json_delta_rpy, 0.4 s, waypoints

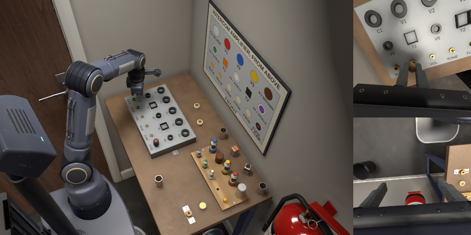R 330 -300 222, 1 0 -100, -3 100 0, 110. L 383 474 115, 0 -1 -100, -38 -93 0, 14. Camera 166 -464 1224, 23 56 -80, 92 -39 0

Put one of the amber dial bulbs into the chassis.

{"right": {"position": {"x": -0.2, "y": -0.2, "z": 0.0}}, "left": {"position": {"x": -15.7, "y": 53.1, "z": -13.3}, "rotation": {"roll": 0.5, "pitch": 0.1, "yaw": 20.0}, "grip": 0.08}}
